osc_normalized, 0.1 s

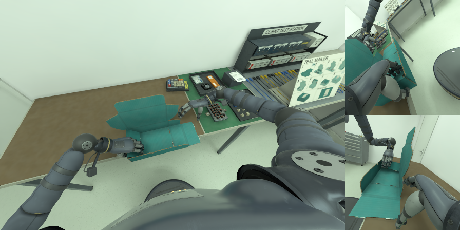R 463 -213 869, -32 45 -83, 28 88 38, 96, tips -1 -15 119, 21 102 125, 4 107 125, -13 107 122, -28 104 103. L 350 126 835, 0 -9 -100, 0 100 -9, 54, tips 15 -22 123, 21 -91 126, 4 -91 125, -12 -88 121, -28 -90 109. Base. Head -15 54. Camera 121 -20 1425, 57 -15 -81, -26 -97 0

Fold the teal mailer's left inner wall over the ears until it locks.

[-0.104, 0.011, 0.026, -0.147, -0.096, 0.010, -0.99, 0.011, 0.000, 0.004, 0.004, 0.006, 0.001, 0.000, 0.000, 0.000, 0.000, 0.000, 0.000, 0.000, 0.000, 0.000, 0.001, 0.009, -0.014, 0.039, 0.003, -0.001, -0.03, 0.000, 0.000, 0.000, 0.000, 0.000, 0.000, 0.000, 0.000, 0.000, 0.000, 0.000, 0.000, 0.000, 0.000, 0.000, 0.000, 0.000, 0.000, 0.000, 0.000]
